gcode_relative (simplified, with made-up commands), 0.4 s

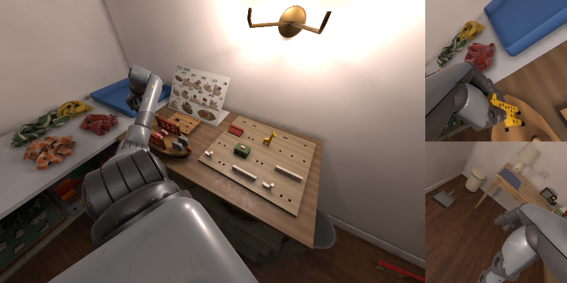R 421 -437 341, 0 0 -100, 36 -93 0, 96, tips 17 -13 122, 29 106 123, 6 107 125, -18 107 121. L 218 821 160, 3 -10 -99, 48 -87 11, 2, tips 17 -33 124, 24 -56 126, 6 -48 121, -14 -43 56. Base. Head 52 46. Camera 100 64 613, 43 55 -72, 78 -62 0

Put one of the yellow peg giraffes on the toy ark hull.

T2 G91 G1 X-0.5 Y-0.5 Z-9.9 A0.0 B0.0 C0.0 S0.0
